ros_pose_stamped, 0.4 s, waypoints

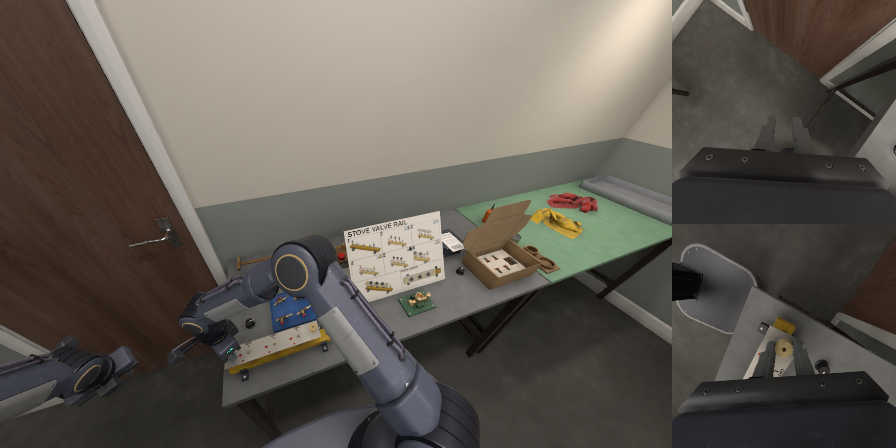R 415 170 98, 0 1 -100, 84 54 0, 24. L 435 422 131, 33 20 -92, 50 -86 0, 24. Base. Head -20 39. Camera 54 -27 799, 73 -27 -62, -34 -94 0
right_pose: {position: {x: 0.4152, y: 0.1695, z: 0.0981}, orientation: {x: -0.481, y: -0.877, z: -0.002, w: 0.003}}
right_gripper: {position: 0.0241}
left_pose: {position: {x: 0.4351, y: 0.4222, z: 0.1308}, orientation: {x: -0.947, y: -0.255, z: -0.189, w: 0.053}}
left_gripper: {position: 0.0236}
base: {forward: 0.0000, left: 0.0000, turn_left: 0.000}
head: {pan: -0.348, tilt: 0.673}

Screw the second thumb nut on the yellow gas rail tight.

right_pose: {position: {x: 0.4155, y: 0.1685, z: 0.0982}, orientation: {x: -0.829, y: -0.559, z: -0.001, w: 0.003}}
right_gripper: {position: 0.0211}
left_pose: {position: {x: 0.4353, y: 0.4220, z: 0.1307}, orientation: {x: -0.947, y: -0.255, z: -0.189, w: 0.053}}
base: {forward: 0.0000, left: -0.0001, turn_left: 0.000}
head: {pan: -0.347, tilt: 0.673}
